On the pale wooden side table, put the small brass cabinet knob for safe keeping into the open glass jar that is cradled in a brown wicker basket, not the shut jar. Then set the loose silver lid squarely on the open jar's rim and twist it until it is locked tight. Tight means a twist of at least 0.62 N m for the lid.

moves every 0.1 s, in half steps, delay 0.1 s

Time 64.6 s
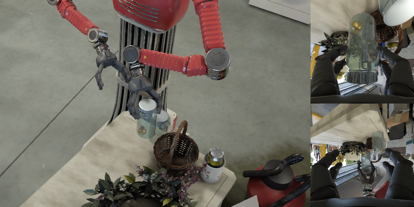C545 R487829602539540417591499542110t519437647i518563647m482562647r482437647e412796714 L523808539532569435591497542069t519542646i518458647m482457647r482542647e584756562

L504496503500498500500
hold
hold
hold
hold
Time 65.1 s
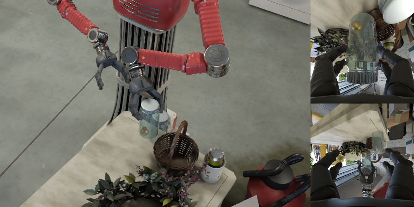C545 R487829602539540417591499542110t519437647i518563647m482562647r482437647e412796714 L525807538536568436589497546069t519542646i518458647m482457647r482542647e584753561

hold
hold
L520500491497490495500e496478493
L546506479491478489500e490458487
L562514468487468484500e483456486
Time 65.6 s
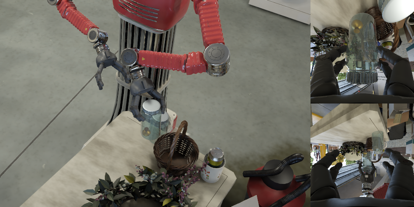C545 R487829602539540417591499542110t519437647i518563647m482562647r482437647e412796714 L528807536541566437586495551069t519542646i518458647m482457647r482542647e583752561

L567526465486464483500e479474491
L559542470489464488500e474488494
L547558478492470493500e466498496
L534564483496476500500e475510500
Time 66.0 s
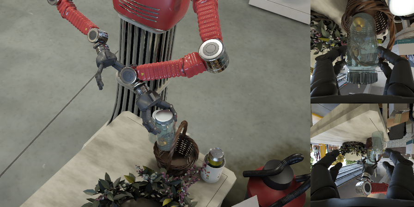C545 R487829602539540417591499542110t519437647i518563647m482562647r482437647e412796714 L542815530562556445570493571069t519542646i518458647m482457647r482542647e579745558

L528566484499482507500e493518504
L529558486505486513500
L532550484508490518500
L531540485508494523500
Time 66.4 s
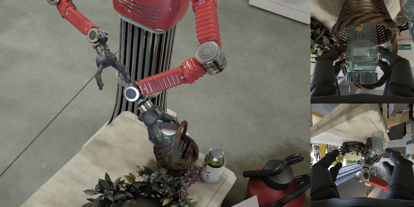C545 R487829602539540417591499542110t519437647i518563647m482562647r482437647e412796714 L548829526565560454560496580069t519542646i518458647m482457647r482542647e577748559

L526534485508496523500
L517528490507496517500
L510520494505498509500
L503512498503500505500
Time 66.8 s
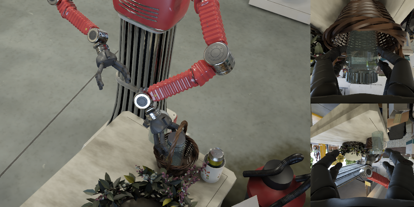C545 R487829602539540417591499542110t519437647i518563647m482562647r482437647e412796714 L553838523558571460557499582069t519542646i518458647m482457647r482542647e585750560

L503506501
hold
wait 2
L501502502t500491499i500512499m500512499r500488499
Lt501500500i500500501m500500501r500500501
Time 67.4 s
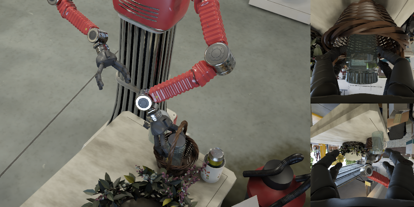C545 R487829602539540417591499542110t519437647i518563647m482562647r482437647e412796714 L553839523557572460558500582069t519542646i518458647m482457646r482542647e586751561

L501502502t500501500i500499500m500499500r500501500
hold
Lt500501500i500500499m500500499r500501500
L500498500t500501500i500499500m500499500r500501500
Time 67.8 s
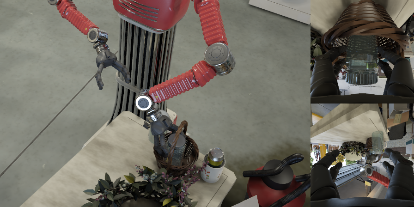C545 R487829602539540417591499542110t519437647i518563647m482562647r482437647e412796714 L553840523557572460558500582072t519544646i518455647m482455647r482544647e586751561

L493488504t500505500i500496500m500496500r500505500
L484476509500498500500t500508500i500491500m500492500r500508500
L474464515t499510500i500490500m500490500r500510500
L469458518497500499500t499509500i500491500m500491500r500509500
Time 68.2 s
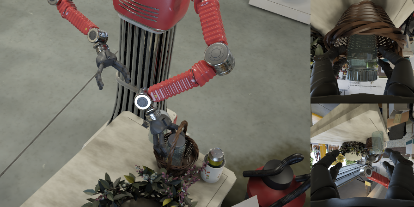C545 R487829602539540417591499542110t519437647i518563647m482562647r482437647e412796714 L552838524557572461557499582080t519548647i518452647m482452647r482548647e585750561

L465452520m500495500e479480491
L462446521499502498500
L462438521499508498500
L463432523499514498500
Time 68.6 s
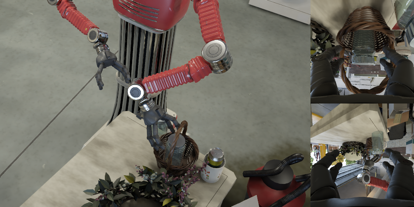C545 R487829602539540417591499542110t519437647i518563647m482562647r482437647e412796714 L544828528557571459558500582097t518557647i518444647m482444647r482557647e582746559

L464428525500518500500
L465428527500520500500
L472438523500518500500e492458493
L479452516499514498500e489452492
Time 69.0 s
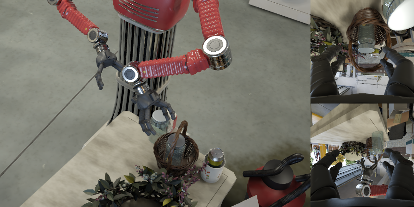C545 R487829602539540417591499542110t519437647i518563647m482562647r482437647e412796714 L536813533552571452568500574098t518557647i518443647m482444647r482557647e581740558

L491472508e491472496
Le495490498
hold
hold
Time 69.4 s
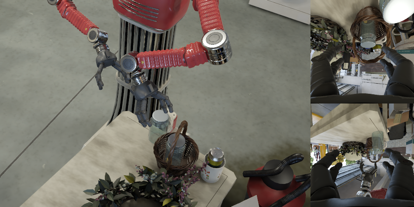C545 R487829602539540417591499542110t519437647i518563647m482562647r482437647e412796714 L533807535549570449572500569098t518557647i518443647m482443647r482557647e579734557

hold
hold
hold
hold
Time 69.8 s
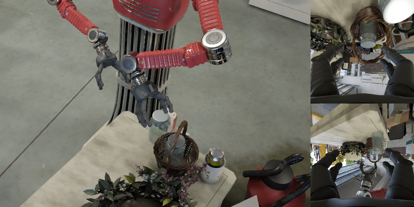C545 R487829602539540417591499542110t519437647i518563647m482562647r482437647e412796714 L533807535549570449572500569098t518557647i518443647m482443647r482557647e579734557

hold
hold
hold
hold
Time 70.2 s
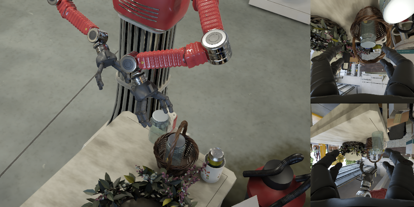C545 R487829602539540417591499542110t519437647i518563647m482562647r482437647e412796714 L533807535549570449572500569098t518557647i518443647m482443647r482557647e579734557

done
